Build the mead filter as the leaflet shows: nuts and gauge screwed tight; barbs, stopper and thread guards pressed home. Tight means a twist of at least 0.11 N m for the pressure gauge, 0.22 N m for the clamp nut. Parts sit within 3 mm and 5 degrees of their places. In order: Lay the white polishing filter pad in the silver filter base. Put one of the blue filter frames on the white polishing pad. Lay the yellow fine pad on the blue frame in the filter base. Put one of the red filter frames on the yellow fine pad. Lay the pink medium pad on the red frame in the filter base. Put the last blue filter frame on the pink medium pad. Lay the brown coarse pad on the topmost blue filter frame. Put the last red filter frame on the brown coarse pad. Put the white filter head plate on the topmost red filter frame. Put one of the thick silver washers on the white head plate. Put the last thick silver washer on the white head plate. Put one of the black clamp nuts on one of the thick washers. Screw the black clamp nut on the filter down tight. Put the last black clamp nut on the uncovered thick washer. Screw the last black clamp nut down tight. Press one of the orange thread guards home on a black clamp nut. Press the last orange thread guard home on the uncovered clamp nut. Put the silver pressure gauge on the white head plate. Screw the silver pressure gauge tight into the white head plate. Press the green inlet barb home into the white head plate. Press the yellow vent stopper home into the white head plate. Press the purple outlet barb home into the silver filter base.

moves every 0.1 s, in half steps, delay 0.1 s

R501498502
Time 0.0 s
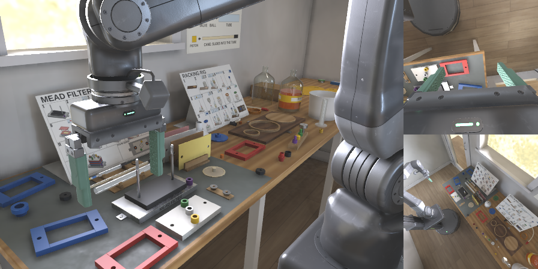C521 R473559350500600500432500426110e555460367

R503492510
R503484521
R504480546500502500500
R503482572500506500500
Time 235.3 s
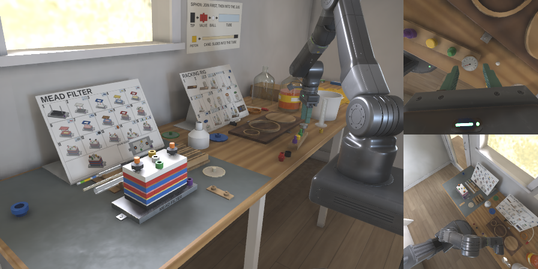C521 R621611592500600500499500600050e613482532

hold
hold
R499510498
R498520497
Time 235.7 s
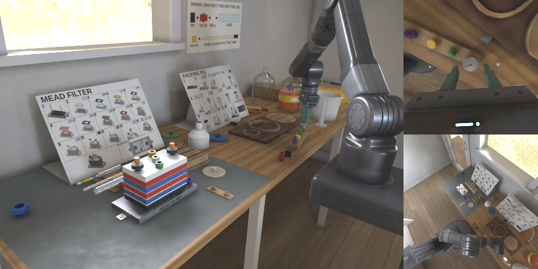C521 R620612592500600501499499600050e613482532

R498532497
R499534498500500500500
R499528498
R499516498
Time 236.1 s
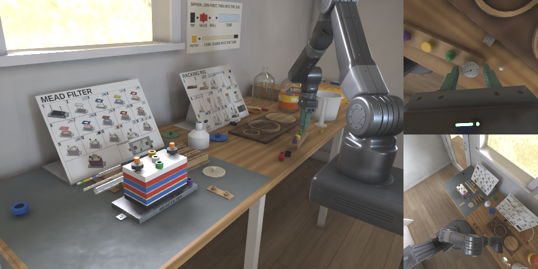C521 R620619592500600500499500600050e612486536

R501506497
R501500497
hold
R499498498500500500474
hold
R501498497
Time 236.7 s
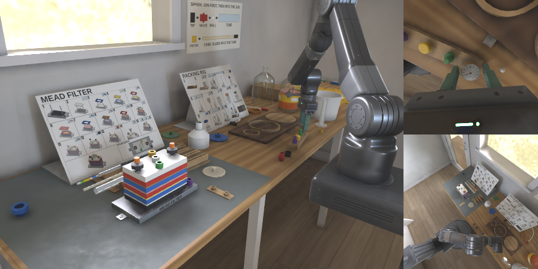C521 R620620592500600500499500600050e612486537

hold
hold
hold
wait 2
R501484497
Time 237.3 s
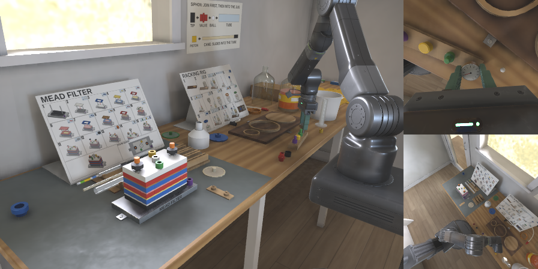C521 R620620592500600500499500600036e612486537

R498466497
R492442491500498500500
R482424481500492500500
R461416461500482500500
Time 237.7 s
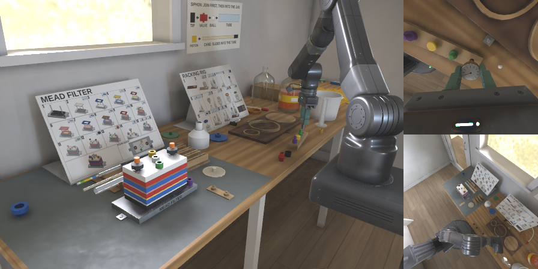C521 R617607589500600500495500600036e612480529

R439418443500468500500
R424428429500452500500
R418440423498436501500
R416452420498420501500
